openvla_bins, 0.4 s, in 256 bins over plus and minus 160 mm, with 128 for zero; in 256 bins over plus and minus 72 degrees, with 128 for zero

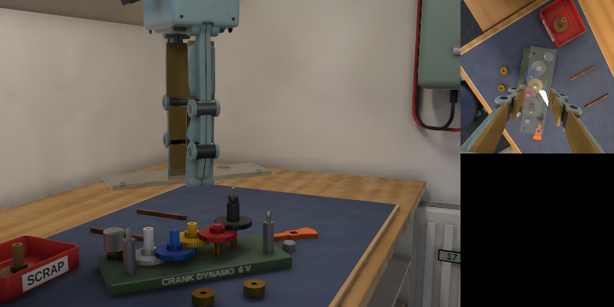R -52 10 645, -1 98 18, -43 -17 89, 55. Camera 259, 0 -99 -16

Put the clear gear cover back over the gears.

135 140 119 128 133 129 67
